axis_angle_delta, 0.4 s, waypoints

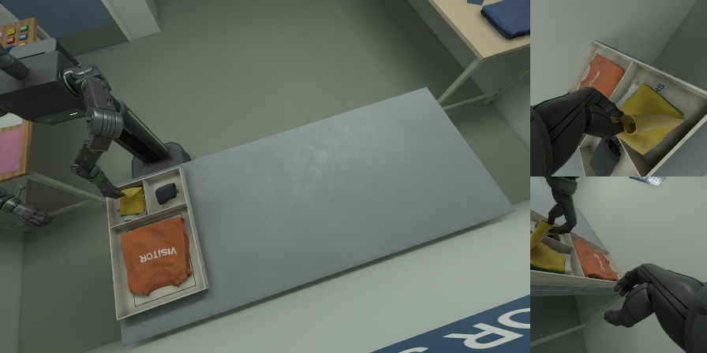R 515 -175 192, 25 28 -93, 63 68 38, 34, tips 12 16 105, 18 63 105, 3 63 105, -11 63 102, -23 65 92. L 447 105 133, -17 23 -96, -98 3 19, 0, tips 9 -37 104, 19 -43 106, 3 -51 106, -10 -57 102, -23 -64 92. Base. Camera 967 782 1187, -36 2 -93, 24 97 -7

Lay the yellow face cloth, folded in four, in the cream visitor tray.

right position: 0.0 0.0 0.0; rotation: -0.88 0.38 0.28 0.1; gripper: 3.4; thumb: 0.0 0.0 0.0; index: 0.0 0.0 0.0; middle: 0.0 0.0 0.0; little: 0.0 0.0 0.0
left position: 4.0 0.4 -2.6; rotation: 0.56 0.83 0.07 7.1; thumb: 0.4 -1.1 -0.4; index: -0.2 0.9 -0.4; middle: 0.0 0.0 0.0; ring: 0.0 0.0 0.0; little: 0.0 0.0 0.0
base: 0.0 0.0 0.0
